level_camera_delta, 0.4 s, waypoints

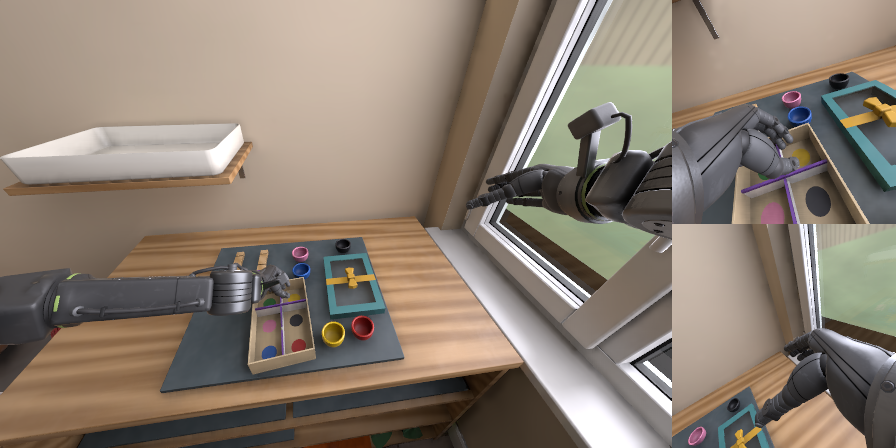R 238 168 321, -57 59 57, 70 0 71, 81, tips 13 -10 103, 18 89 104, 3 90 105, -11 90 102, -24 88 86. L -129 466 367, 40 90 15, 31 2 -95, 19, tips 13 -23 104, 20 -55 105, 5 -55 105, -8 -34 55, -18 -33 50. Base. Camera 553, 0 58 81, 100 0 0

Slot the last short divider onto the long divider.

R499500500500500500500 L380508598492522524500t500499500i500500500m500500500r500500500l500500500
